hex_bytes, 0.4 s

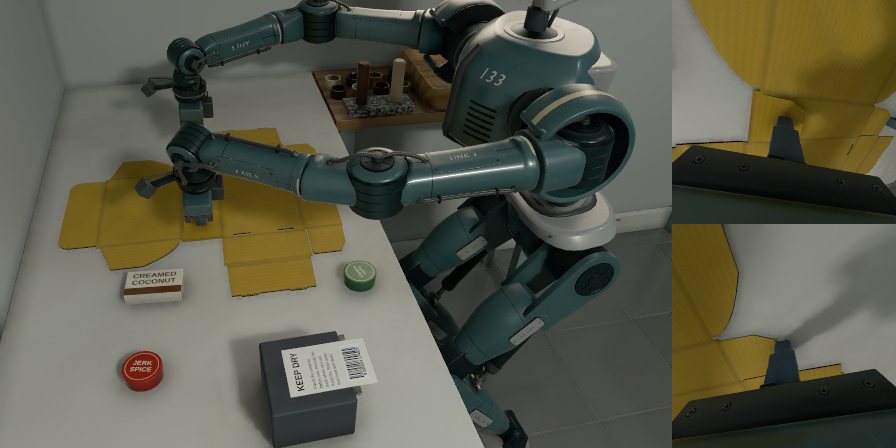R -289 705 1143, -3 100 1, -19 -2 98, 0. L -229 697 878, -9 94 33, -17 -34 93, 0. Base. Camera 718, 2 62 78, 100 -3 0

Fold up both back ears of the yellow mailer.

805770667800800800FF67FA8038007F47F7807FEF800800800
